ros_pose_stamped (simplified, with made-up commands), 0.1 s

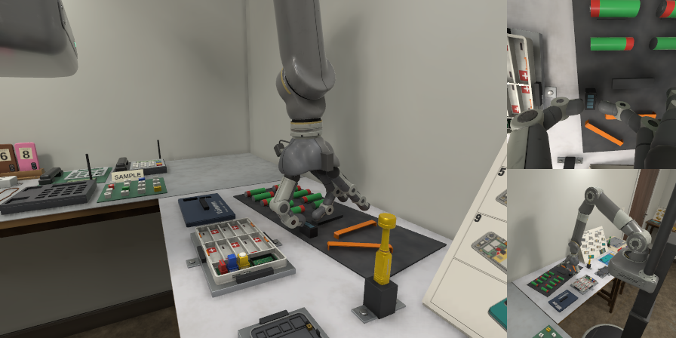R 528 -16 33, 6 0 -100, 100 -4 6, 22, tips 0 -24 158, 30 124 157, 0 22 160, -30 125 157. Camera 184 -407 270, 47 85 -24, 87 -49 -3
pose: {position: {x: 0.5277, y: -0.0162, z: 0.0332}, orientation: {x: 0.722, y: 0.691, z: 0.020, w: 0.020}}
gripper: {position: 0.0224}
thumb: {thumb_x: 0.0000, thumb_y: -0.0238, thumb_z: 0.1580}
index: {index_x: 0.0303, index_y: 0.1243, index_z: 0.1569}
middle: {middle_x: 0.0000, middle_y: 0.0218, middle_z: 0.1603}
ring: {ring_x: -0.0303, ring_y: 0.1248, ring_z: 0.1569}

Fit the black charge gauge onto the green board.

pose: {position: {x: 0.5275, y: -0.0171, z: 0.0291}, orientation: {x: 0.722, y: 0.691, z: 0.020, w: 0.020}}
gripper: {position: 0.0229}
thumb: {thumb_x: 0.0000, thumb_y: -0.0245, thumb_z: 0.1580}
index: {index_x: 0.0303, index_y: 0.1242, index_z: 0.1570}
middle: {middle_x: 0.0000, middle_y: 0.0219, middle_z: 0.1602}
ring: {ring_x: -0.0303, ring_y: 0.1248, ring_z: 0.1572}
